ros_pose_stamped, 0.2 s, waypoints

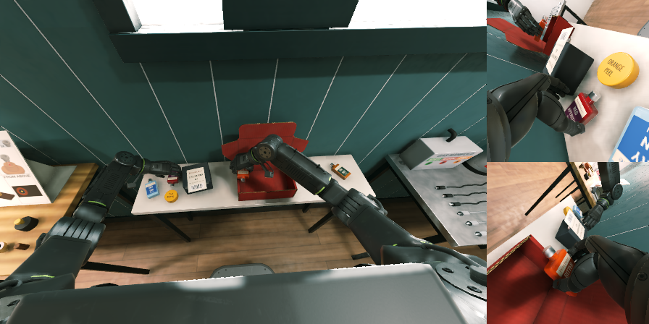R 500 -25 926, 25 -6 -97, 2 100 -6, 44, tips 13 10 105, 17 67 105, 3 67 105, -10 67 102, -23 62 92. L 551 308 843, 29 -6 -96, -3 100 -7, 64, tips 13 -1 104, 18 -78 105, 3 -77 105, -10 -78 102, -24 -79 90. Base. Head -4 53. Camera 128 -4 1491, 59 -4 -80, -6 -100 0
right_pose: {position: {x: 0.5001, y: -0.0253, z: 0.9255}, orientation: {x: 0.007, y: 0.992, z: -0.030, w: 0.124}}
right_gripper: {position: 0.0443}
right_thumb: {thumb_x: 0.0135, thumb_y: 0.0101, thumb_z: 0.1048}
right_index: {index_x: 0.0171, index_y: 0.0670, index_z: 0.1053}
right_middle: {middle_x: 0.0029, middle_y: 0.0669, middle_z: 0.1054}
right_ring: {ring_x: -0.0102, ring_y: 0.0666, ring_z: 0.1023}
right_little: {little_x: -0.0232, little_y: 0.0617, little_z: 0.0920}
left_pose: {position: {x: 0.5506, y: 0.3082, z: 0.8433}, orientation: {x: -0.023, y: 0.988, z: -0.034, w: 0.146}}
left_gripper: {position: 0.0640}
left_thumb: {thumb_x: 0.0126, thumb_y: -0.0009, thumb_z: 0.1042}
left_index: {index_x: 0.0176, index_y: -0.0776, index_z: 0.1054}
left_middle: {middle_x: 0.0035, middle_y: -0.0773, middle_z: 0.1053}
left_ring: {ring_x: -0.0104, ring_y: -0.0785, ring_z: 0.1022}
left_little: {little_x: -0.0237, little_y: -0.0791, little_z: 0.0902}
base: {forward: 0.0000, left: 0.0000, turn_left: 0.000}
head: {pan: -0.063, tilt: 0.930}

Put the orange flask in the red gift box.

right_pose: {position: {x: 0.5000, y: -0.0888, z: 0.9253}, orientation: {x: 0.000, y: 0.992, z: -0.030, w: 0.120}}
right_gripper: {position: 0.0292}
right_thumb: {thumb_x: 0.0131, thumb_y: 0.0402, thumb_z: 0.0972}
right_index: {index_x: 0.0168, index_y: 0.0490, index_z: 0.1015}
right_middle: {middle_x: 0.0033, middle_y: 0.0565, middle_z: 0.1028}
right_ring: {ring_x: -0.0105, ring_y: 0.0635, ring_z: 0.1014}
right_little: {little_x: -0.0231, little_y: 0.0616, little_z: 0.0920}
left_pose: {position: {x: 0.5505, y: 0.3084, z: 0.8433}, orientation: {x: -0.023, y: 0.988, z: -0.034, w: 0.146}}
left_gripper: {position: 0.0642}
left_thumb: {thumb_x: 0.0128, thumb_y: -0.0007, thumb_z: 0.1042}
left_index: {index_x: 0.0176, index_y: -0.0778, index_z: 0.1054}
left_middle: {middle_x: 0.0035, middle_y: -0.0775, middle_z: 0.1053}
left_ring: {ring_x: -0.0104, ring_y: -0.0783, ring_z: 0.1022}
left_little: {little_x: -0.0236, little_y: -0.0798, little_z: 0.0900}
base: {forward: 0.0000, left: 0.0002, turn_left: 0.000}
head: {pan: -0.064, tilt: 0.927}
